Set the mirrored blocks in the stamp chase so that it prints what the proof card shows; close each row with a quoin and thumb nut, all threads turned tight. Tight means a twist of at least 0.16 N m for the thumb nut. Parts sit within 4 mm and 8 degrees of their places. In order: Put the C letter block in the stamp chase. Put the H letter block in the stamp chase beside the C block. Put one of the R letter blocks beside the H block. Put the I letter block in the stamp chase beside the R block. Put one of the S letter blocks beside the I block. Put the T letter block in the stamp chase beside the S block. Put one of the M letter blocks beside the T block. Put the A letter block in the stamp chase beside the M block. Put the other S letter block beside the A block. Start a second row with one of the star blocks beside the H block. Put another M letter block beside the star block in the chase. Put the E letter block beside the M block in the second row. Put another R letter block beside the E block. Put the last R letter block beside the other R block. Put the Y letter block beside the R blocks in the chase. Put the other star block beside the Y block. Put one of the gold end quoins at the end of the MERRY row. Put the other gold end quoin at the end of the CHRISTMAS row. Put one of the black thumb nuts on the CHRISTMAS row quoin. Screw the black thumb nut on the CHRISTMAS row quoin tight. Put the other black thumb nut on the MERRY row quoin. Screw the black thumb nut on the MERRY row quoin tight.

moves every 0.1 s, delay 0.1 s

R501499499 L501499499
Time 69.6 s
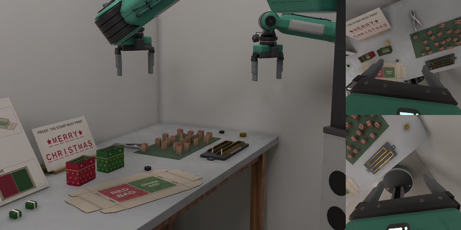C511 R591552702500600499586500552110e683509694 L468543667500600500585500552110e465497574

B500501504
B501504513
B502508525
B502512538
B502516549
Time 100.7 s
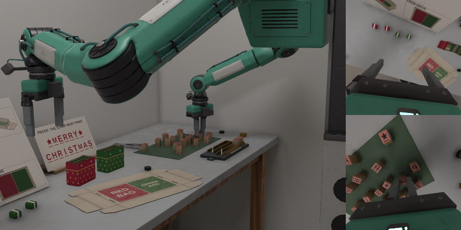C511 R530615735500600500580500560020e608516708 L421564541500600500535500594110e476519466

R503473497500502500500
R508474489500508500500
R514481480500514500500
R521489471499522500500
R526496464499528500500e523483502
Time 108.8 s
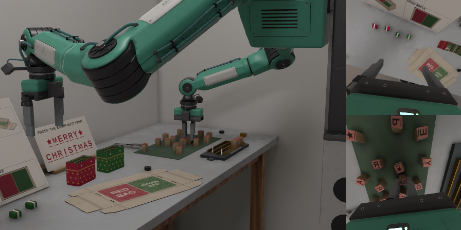C511 R517615718500600500593500464020e603527701 L421564541500600500535500594110e476519466

R502478498
R505473497
R513477490500502500500
R523483483500503500500
R532491477500504500500
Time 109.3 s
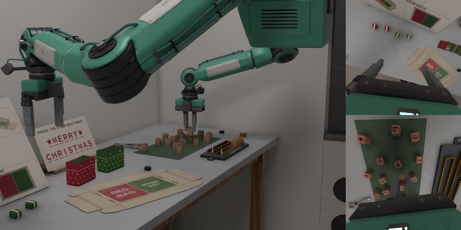C511 R520605717500600500593500463020e608521705 L421564541500600500535500594110e476519466

R539497472500504500500
R542500469500504500500
R542499469500505500500
R542499469499505500500
R541500470499505500500e522475504
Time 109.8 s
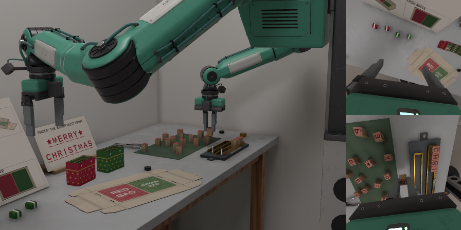C511 R540603702500600501590500456020e625510706 L421564541500600500535500594110e476519466

R537503473500504500500
R530505478500504500500
R520509486
R510511493
R504510497
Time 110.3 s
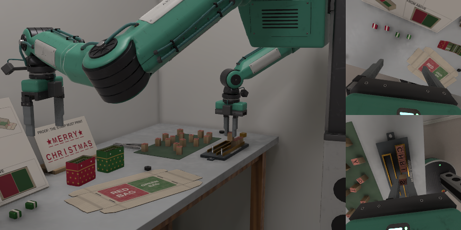C511 R557605690500600500586500449020e634501707 L421564541500600500535500594110e476519466

R501507499
hold
hold
R501499499
R501501501
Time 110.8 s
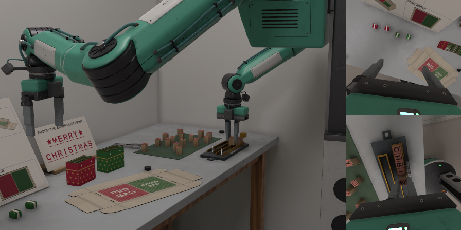C511 R558609689500600500586500449020e635504705 L421564541500600500535500594110e476519467

R501503502
R501505501
R501506501
R501507501
R501507501
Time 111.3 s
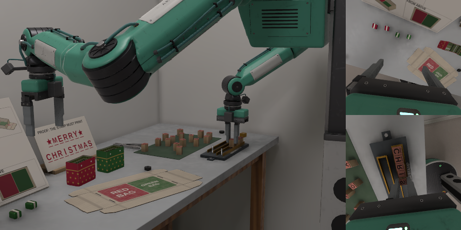C511 R558611690500600500586500449020e635505705 L421564541500600500535500594110e476519467

R501505500
R501503499
R501502499500501500500
hold
hold
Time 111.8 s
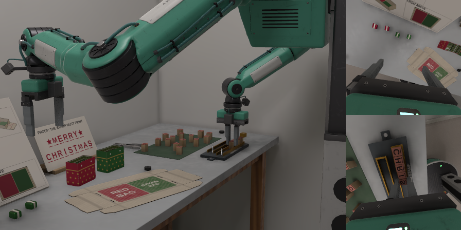C511 R558613690500600500586500449020e635507704 L421564541500600500535500594110e476519467

R501499500
hold
hold
hold
R500499499500500500510
R500499499500500500508
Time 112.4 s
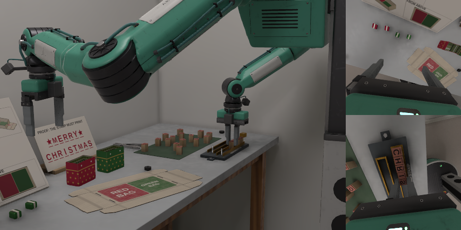C511 R558613690500600500586500449020e635507704 L421564541500600500535500594110e476519467

hold
hold
R501498499
R501495499
R499490500
R494484502501501500500
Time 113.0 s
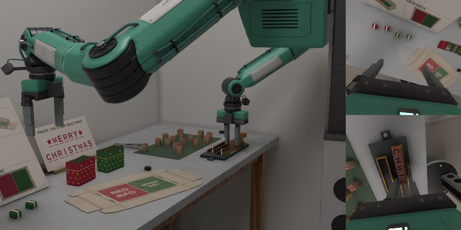C511 R558612690500600500586500449028e635507704 L421564541500600500535500594110e476519466

R485483506500503500503
R472489512500506500500
R462495516500509500500
R455497518500510500500
R452498520500510500500
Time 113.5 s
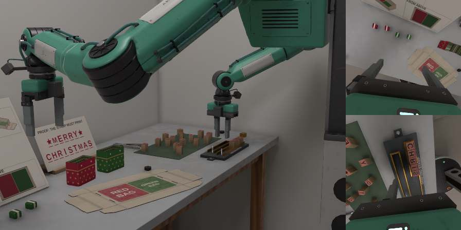C511 R547607695500600500581500442031e630511704 L421564541500600500535500594110e476519467

R451500520500510501500
R452502519501510501500
R455503518501510500500e458523492
R462504516501509500500
R472503512500506501500
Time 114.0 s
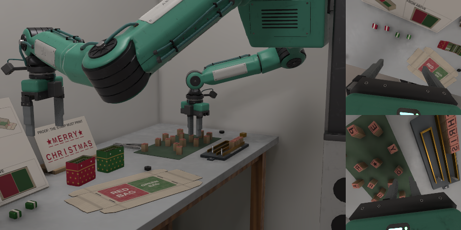C511 R521608706500600500569499428031e610527700 L421564541500600500535500594110e476518466

R484502506500504500500
R494500503
hold
hold
R501499499
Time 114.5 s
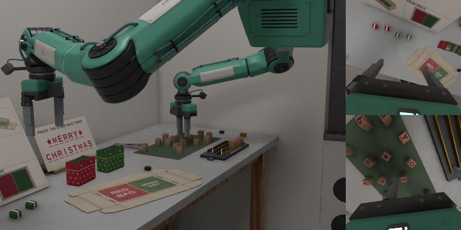C511 R512609710501600500564499423031e601530698 L421564541500600500535500594110e476518466

R500500499
R500503499500499501500
R500507499
R501511499
R501511499
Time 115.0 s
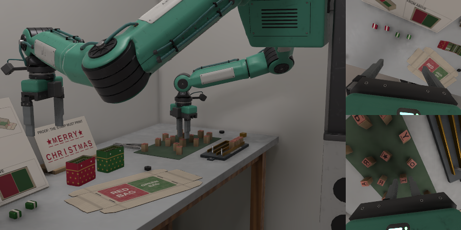C511 R512611710500600500565500424031e601531697 L421564541500600500535500594110e476518466

R501509500
R501506500500500500469
hold
hold
hold
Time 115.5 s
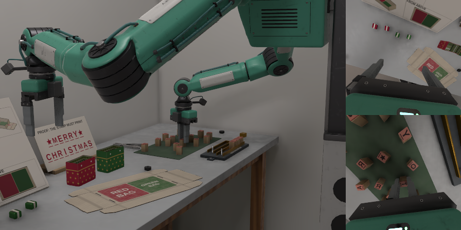C511 R512615710500600500565500424020e600532696 L421564541500600500535500594110e476518466

R501497500
R500491500
R500484499
R501476499
R503475499500497500500
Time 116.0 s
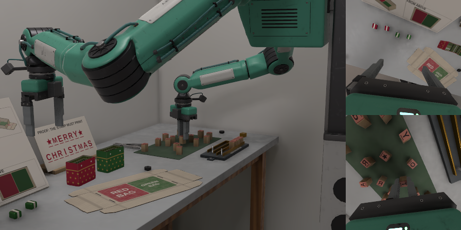C511 R512611710500600500565500424020e601531697 L421564541500600500535500594110e476518466

R505480497500490500500
R509487494500480500500e506487511
R514494491500469500500e509484513
R518498490500460500500
R520499489500455500500
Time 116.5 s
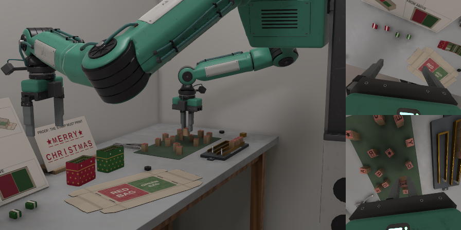C511 R516603707500600500588500452020e606525702 L421564541500600500535500594110e476519466

R521499488500453499500
R521499488500453499500
R520499488500453500500
R520499488500453500500
R521500488500453500500
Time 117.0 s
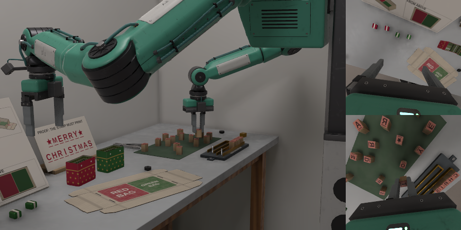C511 R527603701500600500593500536020e613514708 L421564541500600500535500594110e476519466

R521500488500453499500
R521499488500453499500
R520499488500453500500
R520499487500453500500
R521499487500452500500
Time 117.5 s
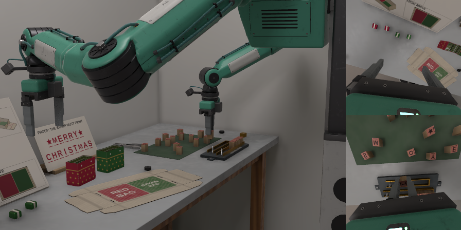C511 R538604695500600500532500595020e617504712 L421564541500600500535500594110e476519466

R521499488500453499500
R520499488500453499500
R520499487500453500500
R520499488500454500500
R519500488500457500500
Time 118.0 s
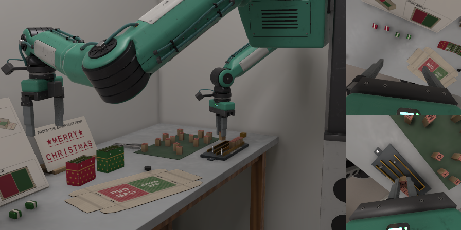C511 R549603688500600500448500585020e620496715 L421564541500600500535500594110e476519466

R516502490500465500500
R512505493500475500500
R506509496500486500500
R503511498
R501510500
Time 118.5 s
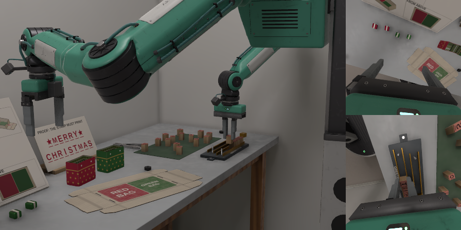C511 R554607684500600500414500551020e621493716 L421564541500600500535500594110e476519466

R501507500
hold
hold
hold
R502500501500499500500
R503501502
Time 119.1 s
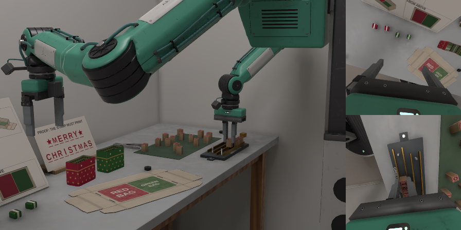C511 R555609685500600500414500551020e621495715 L421564541500600500535500594110e476519466

R502503502
R501505500
R501506499
R501505500
R501503500
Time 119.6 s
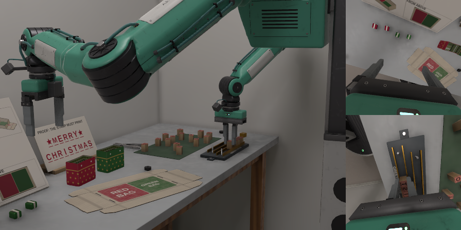C511 R555612685500600500413500550020e621497715 L421564541500600500535500594110e476519466

R501502500
hold
hold
R501500499501500500510
R501500499500500500508
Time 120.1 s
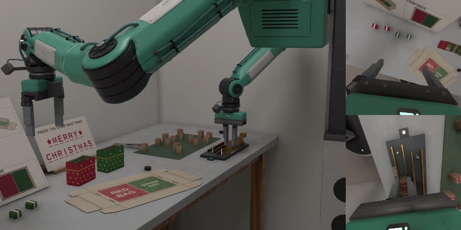C511 R555613686500600500414500550020e621497714 L421564541500600500535500594110e476519466

R501500499500500500500
hold
R500496499
R500492499
R497487500
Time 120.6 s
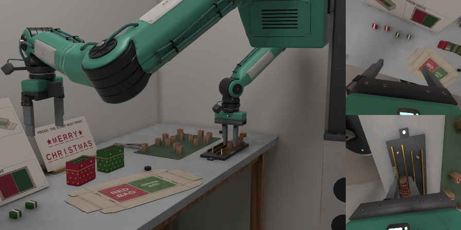C511 R555612686500600500413500550028e621497714 L421564541500600500535500594110e476519466

R491484501500501500500
R479485503500502500503
R466491505500502500500
R456496506500502500500e477523497
R450498507500503500500
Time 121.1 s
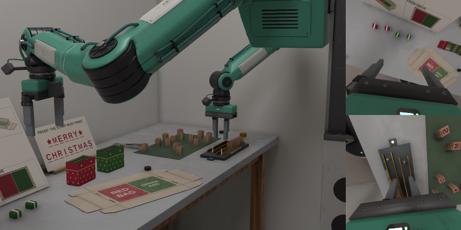C511 R544606688500600500415500552031e618498715 L421564541500600500535500594110e476519466

R447499508500504500500
R447500508500503500500
R449501507500503500500
R452503506501503501500
R461504506501503501500
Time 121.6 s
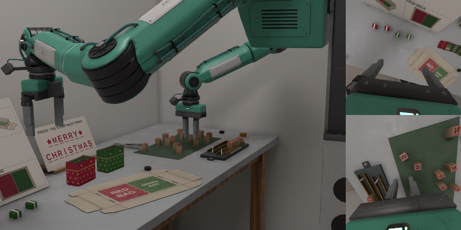C511 R516607692501600499418501557031e601513711 L421564541500600500535500594110e476519466

R473504504
R485502502
R494500500
hold
hold
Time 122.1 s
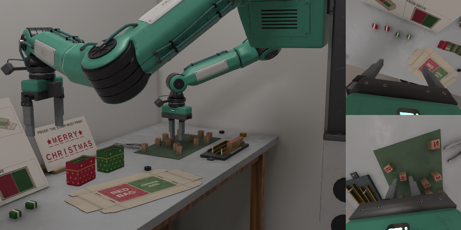C511 R505609694500600500419500559031e591519708 L421564541500600500535500594110e476519466

hold
R502503500500501500500
R502507501
R502511501500501500500
R501513500
R501511499
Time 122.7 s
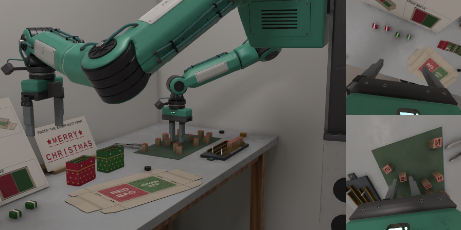C511 R506612694500600500420500560031e591520707 L421564541500600500535500594110e476519466

R500508499500500500469
R501504500
hold
hold
R501499500
R501494500
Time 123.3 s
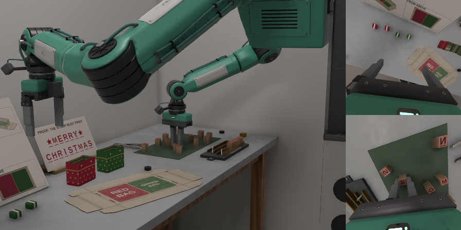C511 R506616694500600500420500560020e590522706 L421564541500600500535500594110e476519466

R501487499
R501478499
R501473499500502500500
R504476498500507500500
R508482498500514500500
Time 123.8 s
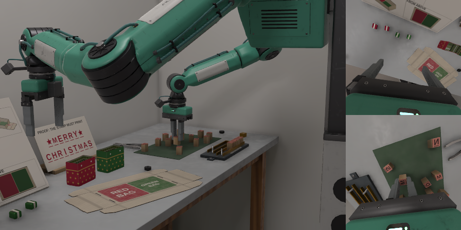C511 R506608694500600500421500561020e592518708 L421564541500600500535500594110e476519466

R514491496500525500500
R520497494500536500500
R524499493500542501500
R526499492500545501500
R526499493500546500500
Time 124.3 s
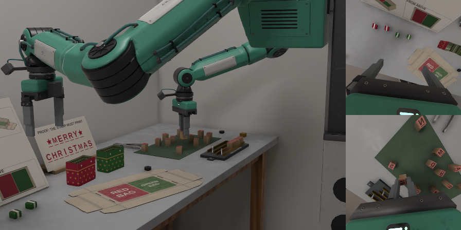C511 R514603692500600500461500592020e600516709 L421564541500600500535500594110e476519466

R526500492499547500500e519498498
R525500492500547500500
R525500493500546500500
R526499492500546500500
R526499493500546500500
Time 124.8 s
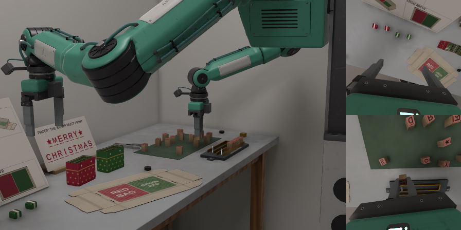C511 R527603688500600500545500589020e612515708 L421564541500600500535500594110e476519466

R526499493500546500500
R526500492500547501500
R526500492500547501500
R525499492500546500500
R525499492500545500500
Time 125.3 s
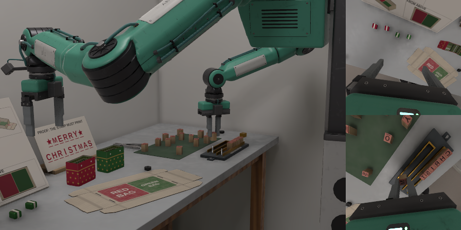C511 R541603684500600500597500524020e625514704 L421564541500600500535500594110e476519466

R524500492500544500500
R520502494500537500500
R515504495500528500500e513504490
R509508497500516500500e506505493
R504512499500506500500
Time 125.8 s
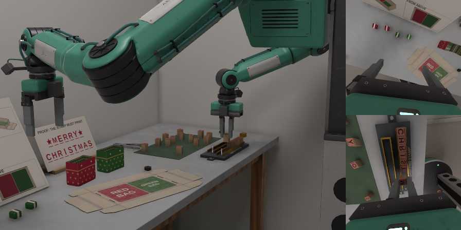C511 R552604681500600500589500454020e636514699 L421564541500600500535500594110e476519466

R502511500
R501507499
R501503499
hold
hold
